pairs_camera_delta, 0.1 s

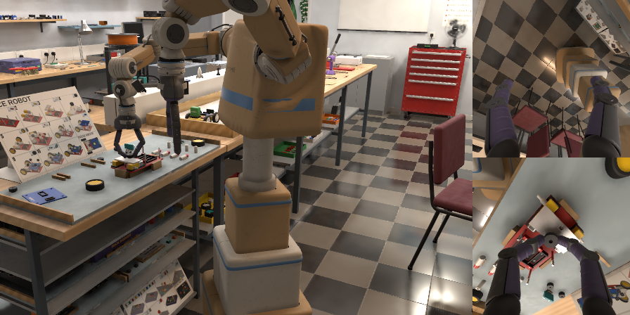R -384 -14 1615, -1 95 31, -97 6 -22, 18, tips 0 -18 146, 0 16 146. L -145 -44 1035, -1 95 32, -24 -31 92, 126, tips 0 75 146, 0 -74 147. Base. Camera 588, 2 -95 -32

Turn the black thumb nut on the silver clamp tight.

R: position x=+1 y=-1 z=+0 rotation rx=+0.0 ry=+6.4 rz=+2.2 grip=-15 thumb thumb_x=+0 thumb_y=+12 thumb_z=-5 index index_x=+0 index_y=-19 index_z=-8 | L: position x=+0 y=+0 z=+0 | base forward=+0 left=+0 turn_left=+0.0
